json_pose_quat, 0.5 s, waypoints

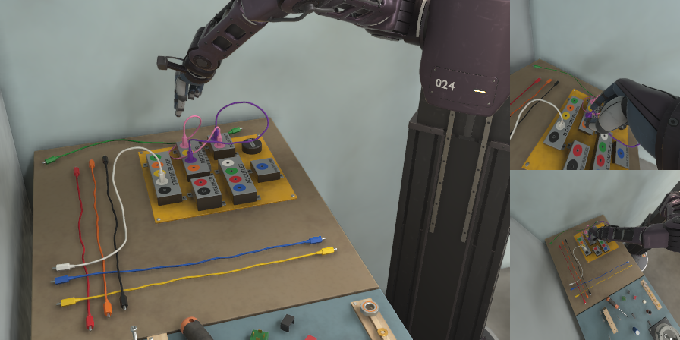R 272 -536 214, 17 -21 -96, -77 -64 0, 9, tips 13 24 104, 13 54 105, 5 36 63, -8 34 55, -18 33 50. Base. Camera 1227 183 829, -73 -41 -55, -48 88 -1
{"arm": {"position": [0.272, -0.536, 0.214], "rotation": [0.059, 0.898, -0.418, 0.122], "gripper": 0.009, "thumb": [0.013, 0.024, 0.104], "index": [0.013, 0.054, 0.105], "middle": [0.005, 0.036, 0.063], "ring": [-0.008, 0.034, 0.055], "little": [-0.018, 0.033, 0.050]}, "base": [0.000, 0.000, 0.000]}

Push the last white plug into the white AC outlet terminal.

{"arm": {"position": [0.316, -0.545, 0.220], "rotation": [0.018, 0.983, -0.128, 0.129], "thumb": [0.012, 0.024, 0.104], "index": [0.012, 0.055, 0.105], "middle": [0.005, 0.037, 0.063], "little": [-0.017, 0.032, 0.050]}}
